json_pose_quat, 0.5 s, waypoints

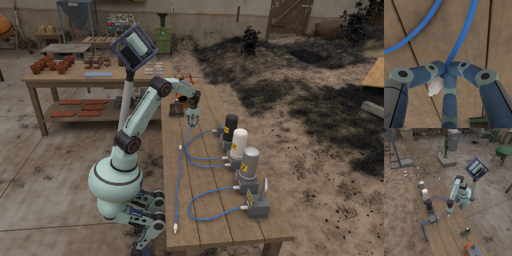R 404 345 82, 1 6 -100, -78 63 3, 2, tips 0 -13 146, 8 4 147, -2 5 146. Base. Camera 155 -1310 1015, 13 86 -50, 99 -12 4
{"arm": {"position": [0.404, 0.345, 0.082], "rotation": [0.019, -0.429, 0.903, 0.026], "gripper": 0.002, "thumb": [0.000, -0.013, 0.146], "index": [0.008, 0.004, 0.147], "middle": [-0.002, 0.005, 0.146]}, "base": [0.000, 0.000, 0.000]}

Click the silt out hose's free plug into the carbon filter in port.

{"arm": {"position": [0.455, 0.245, 0.073], "rotation": [0.028, -0.227, 0.973, 0.011], "gripper": 0.019, "thumb": [0.000, 0.007, 0.134], "index": [-0.018, -0.011, 0.127], "middle": [0.020, -0.012, 0.126]}}
